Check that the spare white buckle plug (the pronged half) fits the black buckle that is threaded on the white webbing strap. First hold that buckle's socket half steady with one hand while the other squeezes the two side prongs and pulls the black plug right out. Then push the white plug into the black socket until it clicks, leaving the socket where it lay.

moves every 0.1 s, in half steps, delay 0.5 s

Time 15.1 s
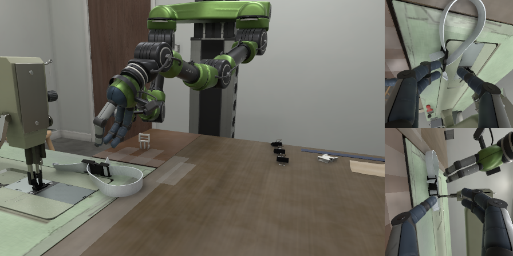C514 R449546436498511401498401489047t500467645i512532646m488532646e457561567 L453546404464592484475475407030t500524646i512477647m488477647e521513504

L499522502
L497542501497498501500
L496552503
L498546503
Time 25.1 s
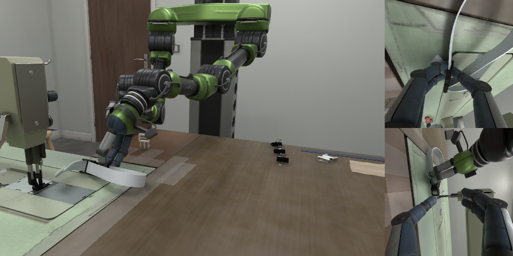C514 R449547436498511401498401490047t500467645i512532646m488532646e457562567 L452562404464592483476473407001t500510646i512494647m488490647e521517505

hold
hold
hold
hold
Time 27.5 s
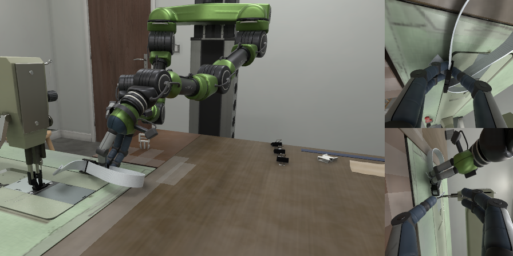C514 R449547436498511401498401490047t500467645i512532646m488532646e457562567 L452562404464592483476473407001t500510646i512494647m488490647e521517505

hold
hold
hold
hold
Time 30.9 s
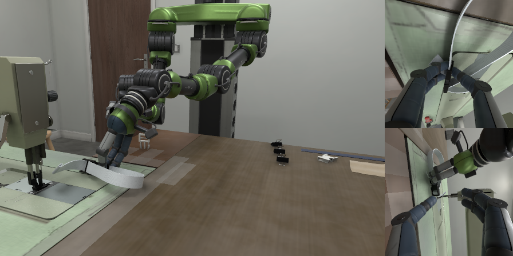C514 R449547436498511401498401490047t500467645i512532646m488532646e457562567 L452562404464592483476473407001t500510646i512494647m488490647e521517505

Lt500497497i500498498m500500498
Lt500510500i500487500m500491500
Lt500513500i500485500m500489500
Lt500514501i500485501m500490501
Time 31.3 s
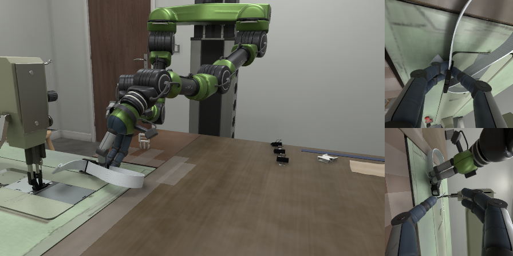C514 R449547436498511401498401490047t500467645i512532646m488532646e457562567 L452562404464592483476473407001t500510646i512494647m488490647e521517505

Lt500507500m500494500
Lt500502500i500494500m500498500
Lt500499500i500496500m500501500
Lt500501500m500501500
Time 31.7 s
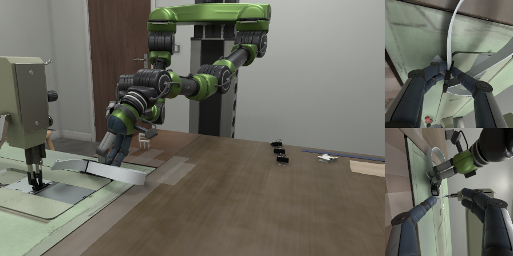C514 R449547436498511401498401490047t500467645i512532646m488532646e457562567 L452563404464592483476473407003t500511645i512493646m488488646e521517505

Lt500497499i500503499m500503499
Lt500494498i500506499m500505499
Lt500491497i500508498m500507498
Lt500493498i500506499m500505499
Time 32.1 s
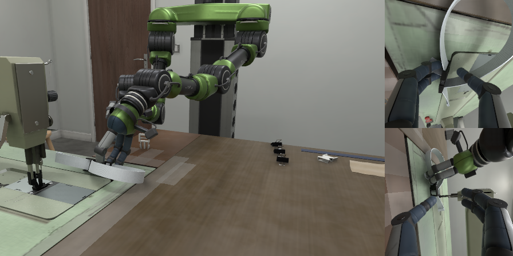C514 R449547437498510401498401490047t500467645i512532646m488532646e457562567 L452563404464592483476474407029t500524645i512479647m488478647e521517505

Lt500504502i500497501m500497501
Li500495502
hold
hold
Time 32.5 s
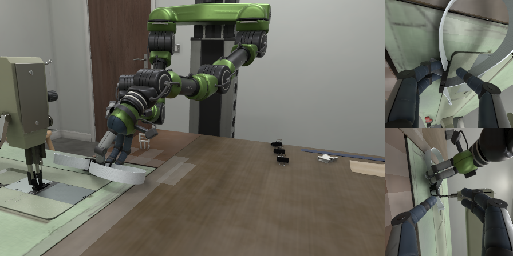C514 R449547437498510401498401490047t500467645i512532646m488532646e457562567 L452562404464592483476474407024t500521645i512479646m488480646e521517505

hold
Lm500499500
hold
hold
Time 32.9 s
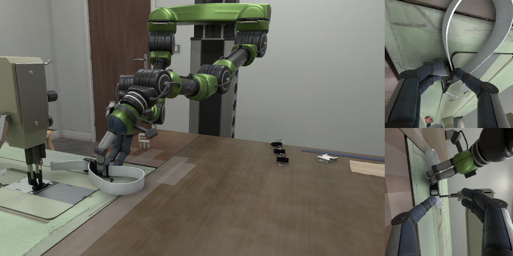C514 R449547436498511401498401490047t500467645i512532646m488532646e457562567 L452563404464592483476474407021t500520645i512481646m488481646e521517505

L497498505
L492498507t500495500i500504500m500504500
L492498507i500505500m500505500
Lt500495500
Lt500495500i500505500m500505500
Lt500495500i500505500m500505500
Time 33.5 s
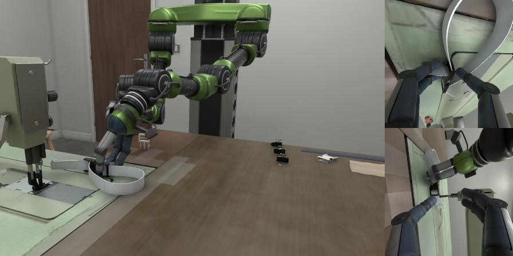C514 R449547436498510401498401490047t500467645i512532646m488532646e457562567 L452563404464592483476474407026t500522646i512479647m488479647e521517505

Lt500494500i500505500m500505500
Lt500494500i500505500m500505500
Lt500494500i500505500m500505500
Lt500500499i500505500m500500499
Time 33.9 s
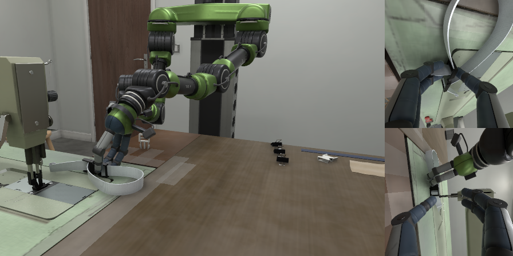C514 R449547437498510401498401490047t500467645i512532646m488532646e457562567 L451563404464592483476473407018t500518646i512483647m488483647e520516505

Lt500501499i500506500m500500499
Lt500490496i500506497m500508497
Lt500481492i500511494m500514495
Lt500476488i500515491m500519492
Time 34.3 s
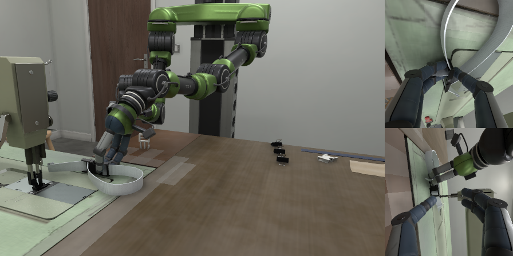C514 R449547436498511401498401490047t500467645i512532646m488532646e457562567 L451563404464592483476474407008t500512646i512488647m488487647e520516505

Li500515492
Li500515493
hold
hold
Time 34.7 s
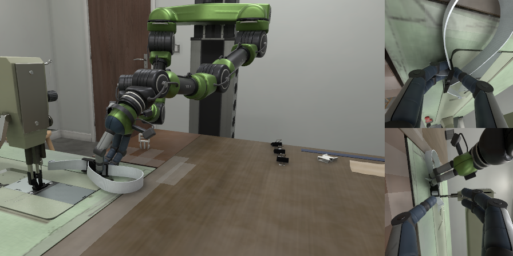C514 R449547436498511401498401490047t500467645i512532646m488532646e457562567 L451563404464592483476474407006t500513646i512492647m488487647e520516505

hold
hold
hold
hold
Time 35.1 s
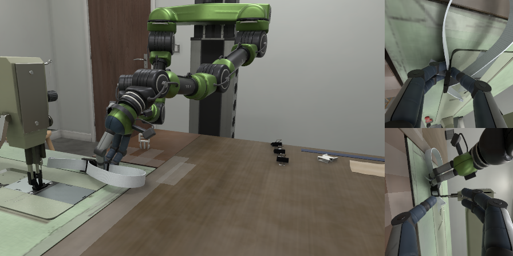C514 R449547436498510401498401490047t500467645i512532646m488532646e457562567 L451563404464592483476474407001t500508644i512492646m488488647e520516505

hold
hold
hold
R499502490502498501500 L503484506508498507500
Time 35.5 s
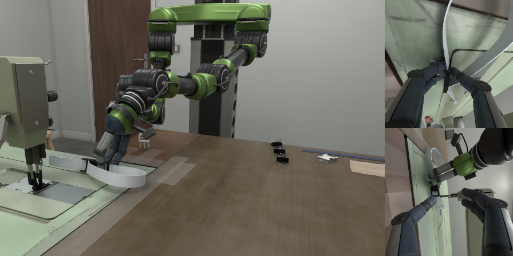C514 R449547436498510401498401490047t500467645i512532646m488532646e457562567 L451563404464592483476474407001t500508644i512492646m488488647e520516505

R497506477503494504500 L507474508517494514500
R495508468504492505500 L510470510526492519500
R495510465504490505500 L512476511529490521500
R496510466504490505500 L513480514530490524500
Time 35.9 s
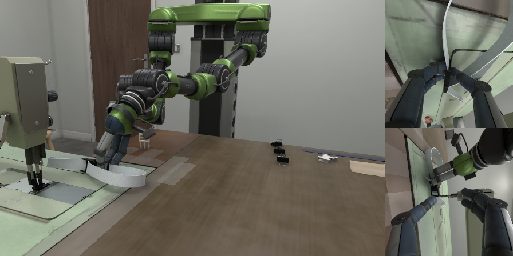C514 R449547436498511401498401490047t500467645i512532646m488532646e457562567 L451563404464592483476474407001t500508644i512492646m488487647e520516505

R495510465503490506500 L515484513532488525500
R496508466503490506500 L514486515532488525500
R495508465503490506500 L513486514534488526500
R495510468504490505500 L513486514532488525500
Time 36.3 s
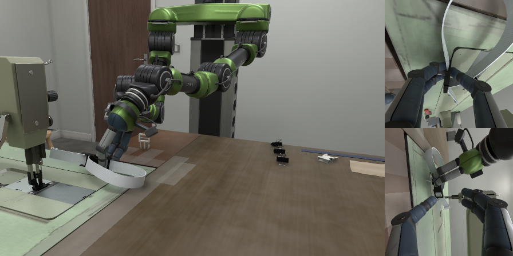C514 R448548433501512401500401488047t500467645i512532646m488532646e456561564 L452560405458590490480480404001t500508644i512492646m488488647e521515503

R495508468504490505500 L513486514530490524500
R498506478 L509488512521494516500
hold
R500498500 L502496508503500502500
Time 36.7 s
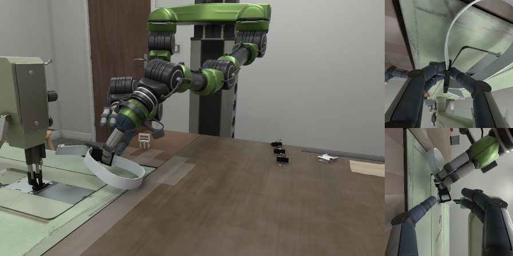C514 R448550427506514401504401486047t500467645i512532646m488532646e455557559 L453557407447585502488494401001t500508644i512492646m488487647e525513501

hold
L502498505
hold
hold
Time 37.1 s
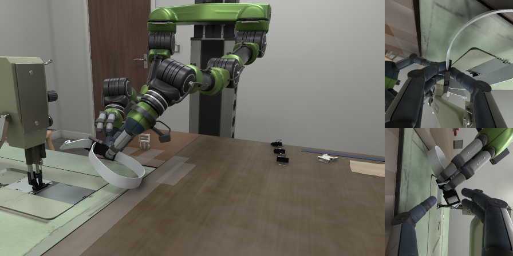C514 R447552420512517402508402484047t500467645i512532646m488532646e453552554 L455555409434574513495513401001t500508644i512492646m488487647e528511498

hold
hold
hold
R501498503 L503496506
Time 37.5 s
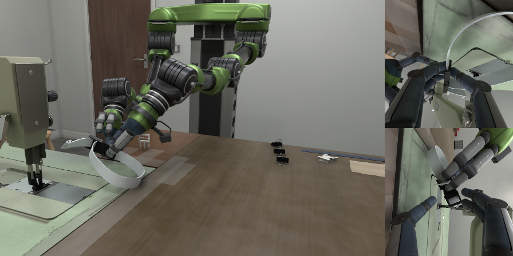C514 R447552420512517402508402484047t500467645i512532646m488532646e453552554 L455555409433573515495515401001t500508644i512492646m488488647e528511498

hold
hold
L502498505
hold
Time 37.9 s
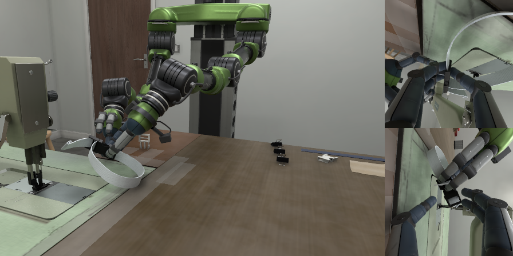C514 R447552420512517402508402484047t500467645i512532646m488532646e453552554 L455555409433573515495515401001t500508644i512492646m488488647e528510498

hold
hold
L502498505
hold
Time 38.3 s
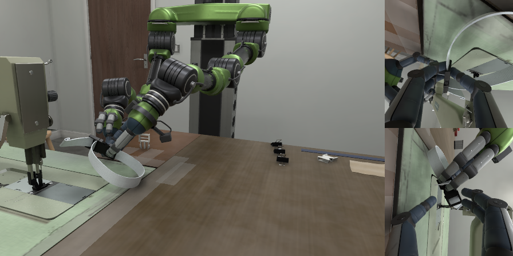C514 R447552420512517402508402484047t500467645i512532646m488532646e453552554 L455554409433573515495515401001t500508644i512492646m488488647e529511498

hold
hold
R502498492499498502500
R505500480
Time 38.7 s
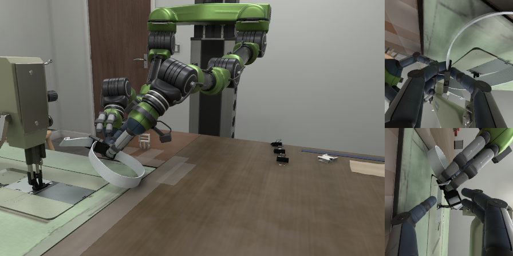C514 R447552420512517402508402484047t500467645i512532646m488532646e453552554 L455555409433573515495515401001t500508644i512492646m488488647e529511498

R505502471497496501500
R505504471
R503502470496496500500
R504502472
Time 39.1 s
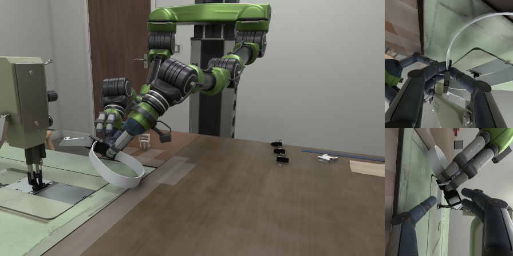C514 R447552420512517402508402484047t500467645i512532646m488532646e453552554 L455555410433573515495515401001t500508644i512492646m488488647e529511498

R504500481497498501500
hold
hold
hold
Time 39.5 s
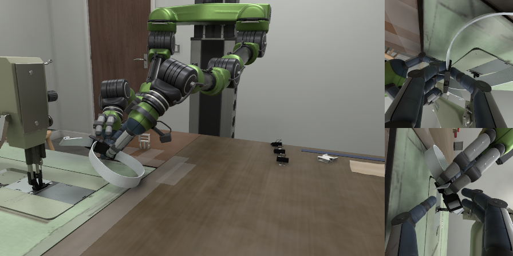C514 R448553416513516402509402485047t500467645i512532646m488532646e453549551 L455555410433573515495515401001t500508644i512492646m488488647e529511498

hold
R499498502
Rt500505500i500496500m500496500
hold
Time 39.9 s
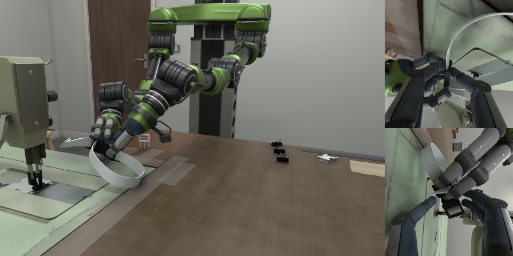C514 R448554412515515402509401487047t500467645i512532646m488532646e453546548 L455555409433573515495515401001t500508644i512492646m488488647e529511498

Ri500496500m500496500
Rt500505500i500496500m500496500
Rt500505500i500496500m500496500
Ri500496500m500501500
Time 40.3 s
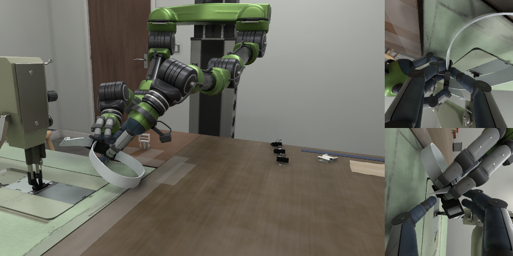C514 R448554412515515402510401487047t500467645i512532646m488532646e453546548 L455555410433573515495515401001t500508644i512492646m488488647e529511498

Rt500499500i500496500m500501500
Ri500496500
Ri500496500
Ri500496500
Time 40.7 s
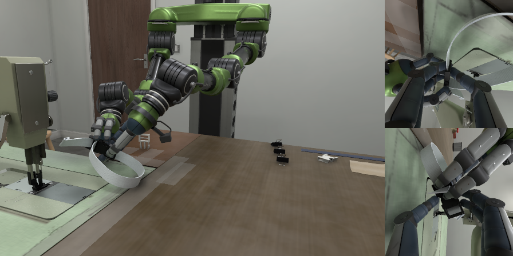C514 R448554412515515402510401487038t500473645i512528646m488528646e453546548 L455555410433573515495515401001t500508644i512492646m488488647e529511498

Ri500496500
Ri500496500
Ri500496500
Rt500503500i500499500m500498500
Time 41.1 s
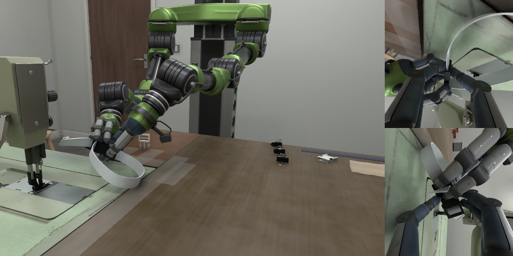C514 R448554412515515402510401487035t500474645i512523646m488529646e453546548 L455555410433573515495515401001t500508644i512492646m488488647e529511498

Rt500512496i500493497m500491498
Rt500520493i500487495m500485496
Rt500521492i500484494m500484495
Ri500484494m500484495
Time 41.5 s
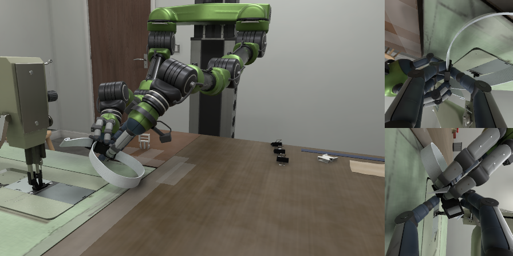C514 R448554412515515402510401487034t500473645i512519646m488529646e453546548 L455555410433573515495515401001t500508644i512492646m488488647e528511498

Rt500517494m500484496
Ri500485495
Rt500515494m500486496
hold
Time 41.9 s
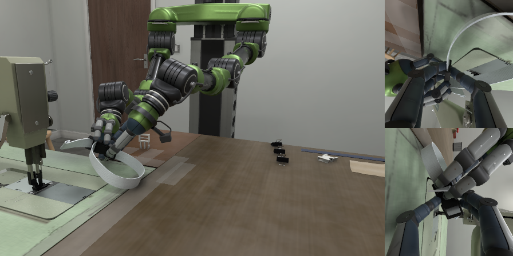C514 R448554412515515402510401487025t500479644i512517646m488525646e453546548 L455555410434573515494515401001t500508644i512492646m488487647e529511498

R500498504
R495498504i500487495
R491498504
R487498502
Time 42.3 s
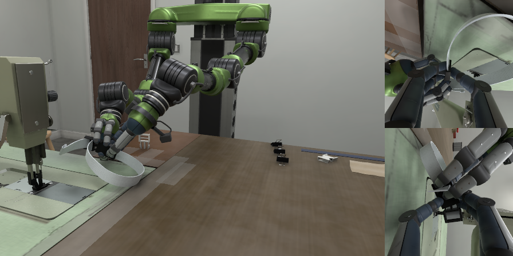C514 R448554411515514402510401487016t500483643i512513645m488521645e453546548 L455555410434573515494515401001t500508644i512492646m488487647e529511498

R486498504
hold
R491498504
hold
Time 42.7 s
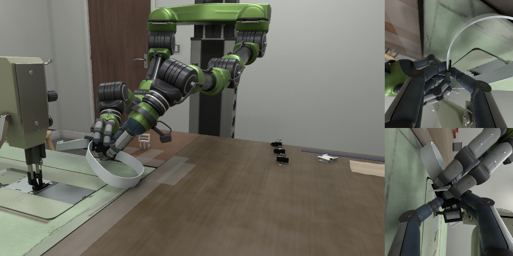C514 R448554412515514402510401487016t500483643i512513645m488521645e452546548 L455555410433573515494515401001t500508644i512492646m488487647e529511498

hold
hold
hold
hold
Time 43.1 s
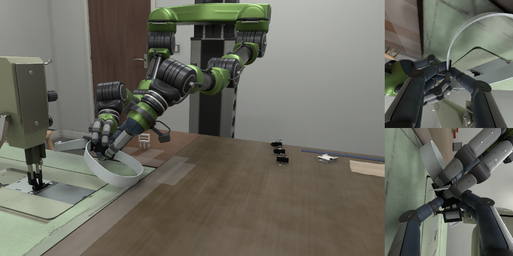C514 R447554412515514402509401487016t500483643i512513645m488520645e452546548 L454555410433573515494515401001t500508644i512492646m488487647e528511498

hold
hold
hold
hold
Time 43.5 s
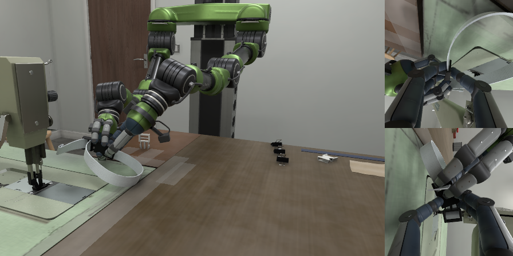C514 R447554412515515402509401487016t500483643i512513645m488520645e452546548 L454555410433573515494515401001t500508644i512492646m488487647e528511498

hold
R496498503t500513495i500488495m500489497
R499498502t500506498i500495498m500496499
R503496504t500499500i500501500m500501500
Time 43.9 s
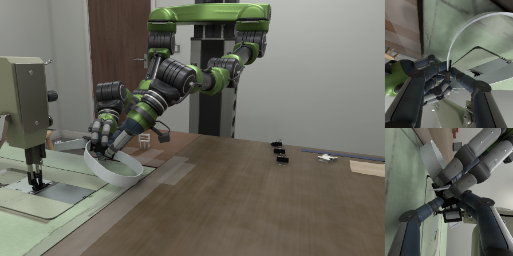C514 R447554412515515402509401487016t500483643i512513645m488520645e452546548 L454555410433573515494515401001t500508644i512492646m488487647e528511498

R505496503t500498500i500502500m500502500
Rt500497500i500503500m500502500
Rt500497500i500503500m500503500
Rt500489501i500515501m500510500
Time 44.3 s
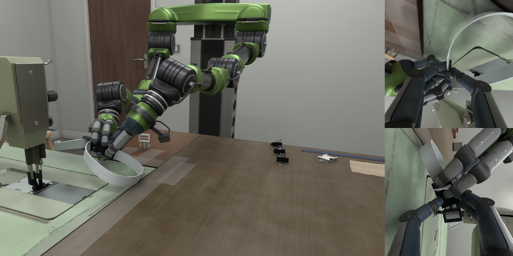C514 R447554412515515402509401487016t500483643i512513645m488520645e452546548 L454555410433573515494515401001t500508644i512492646m488487647e528511498

Rt500486502i500515501m500511500
Rt500490502m500507501
Rt500496501m500501500
R499498502499500502500t500501500i500501500m500497500
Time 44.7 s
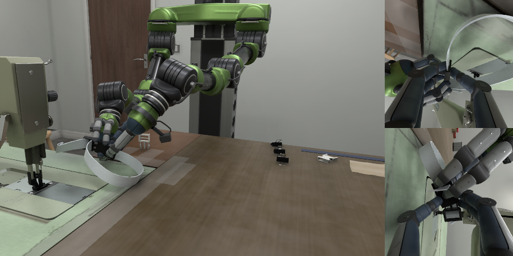C514 R448553412515515402510401487022t500480643i512516645m488523646e452546548 L455555410433573515494515401001t500508644i512492646m488487647e528511498

R491496504497500510500m500497500
R482494504494500515500t500501500
R476490505491502520500
R475490504490502522500
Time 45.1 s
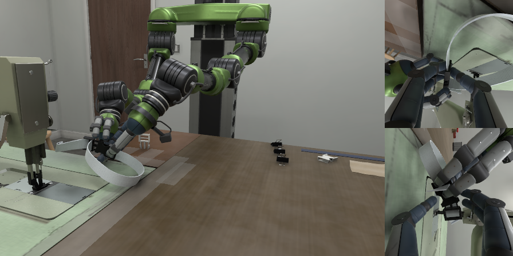C514 R448553412515515402510401487046t500468645i512530646m488533646e452546548 L455555409433573515495515401001t500508644i512492646m488487647e529511498

R475492504492502523500
R476492505493502521500
R484494505
hold
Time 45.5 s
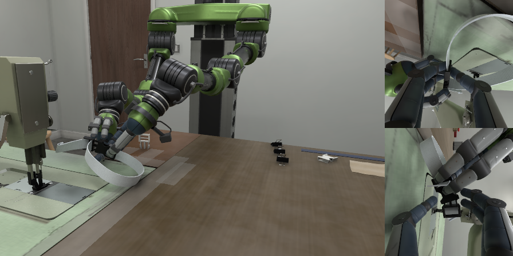C514 R446553412514513402515402489044t500469645i512530646m488530646e452546548 L455555409433573515495515401001t500508644i512492646m488487647e529511498

R499496502499500502500
hold
hold
Rt500505500i500495500m500495500
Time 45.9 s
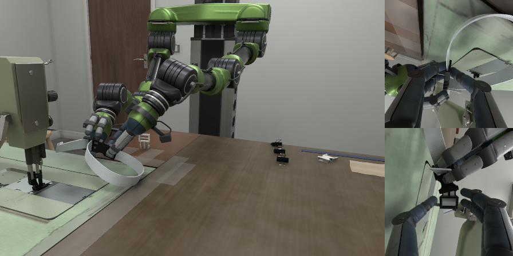C514 R441552412511510401528404494044t500469645i512530646m488530646e452548550 L455555410433573515495515401001t500508644i512492646m488487647e529511498

hold
Rm500495500
Rt500504500i500495500m500495500
Rt500504500i500495500m500495500
Rt500504500m500495500
Rt500499500i500501500m500495500
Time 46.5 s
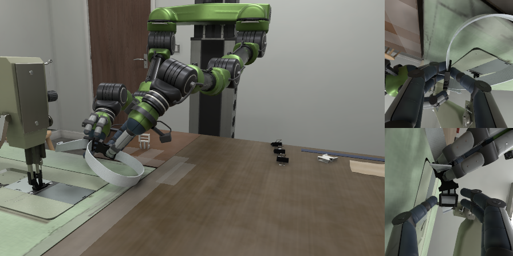C514 R441551412511510401530405494044t500469645i512530646m488530646e452548550 L455555410433573515495515401001t500508644i512492646m488487647e529511498

Rt500501500i500499500m500499500
Rt500507498i500494499m500496499
Rt500514495i500489497m500492497
Rt500512496i500491497m500493497
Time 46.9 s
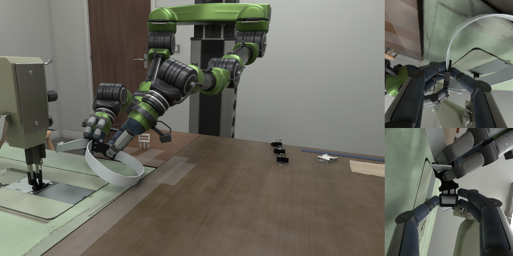C514 R441551412511510401529405494032t500475645i512524647m488523646e452548550 L455555410433573515495515401001t500508644i512492646m488487647e529511498

Rm500492498
Ri500491497
Rt500511497
Ri500490497m500491497
